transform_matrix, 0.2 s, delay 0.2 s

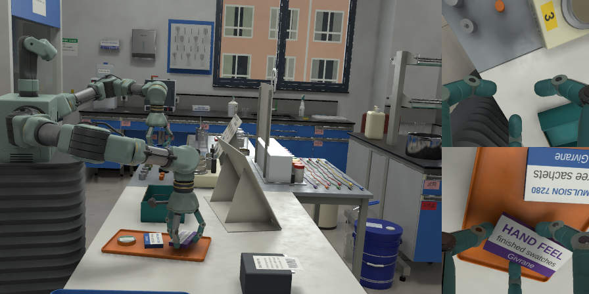R 503 -433 885, 0 0 -100, 50 87 0, 61, tips 0 -39 146, 33 18 146, -34 18 146. L 501 269 1038, 0 0 -100, 100 -8 0, 52, tips 0 34 135, 29 -17 135, -29 -17 135. Base. Camera 278 -1675 1389, 25 95 -17, 97 -25 5
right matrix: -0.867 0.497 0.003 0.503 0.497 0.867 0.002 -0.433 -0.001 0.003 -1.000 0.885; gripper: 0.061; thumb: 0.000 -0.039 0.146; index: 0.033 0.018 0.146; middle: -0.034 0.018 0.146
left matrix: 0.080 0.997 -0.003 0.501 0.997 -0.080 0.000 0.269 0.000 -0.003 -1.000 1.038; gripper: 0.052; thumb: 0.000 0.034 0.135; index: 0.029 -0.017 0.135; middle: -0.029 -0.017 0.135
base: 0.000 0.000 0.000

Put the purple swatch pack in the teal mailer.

right matrix: -0.908 0.419 0.006 0.474 0.419 0.908 -0.001 -0.347 -0.006 0.001 -1.000 0.932; gripper: 0.046; thumb: 0.000 -0.029 0.144; index: 0.019 0.011 0.141; middle: -0.019 0.011 0.142
left matrix: 0.080 0.997 -0.002 0.501 0.997 -0.080 -0.002 0.270 -0.002 -0.002 -1.000 1.038; middle: -0.029 -0.016 0.135
